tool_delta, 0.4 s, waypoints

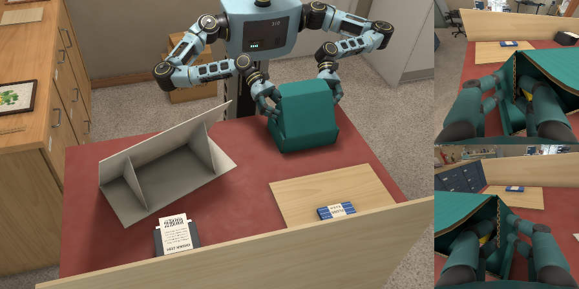R 207 860 969, 50 36 -79, -86 8 -51, 0, tips 18 -10 131, 19 7 130, -19 7 130, -19 -9 131. L 393 861 1013, -7 37 -93, -100 -8 4, 0, tips 19 6 130, 19 -6 129, -19 -7 129, -19 5 131. Base. Camera 975, 0 72 69, 100 0 0

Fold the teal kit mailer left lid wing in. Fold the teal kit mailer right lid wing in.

R500500501500500500524t500490500i500514500m500513500r500489499 L499500501500500501501t500472481i500536472m500535472r500461465 B500500500
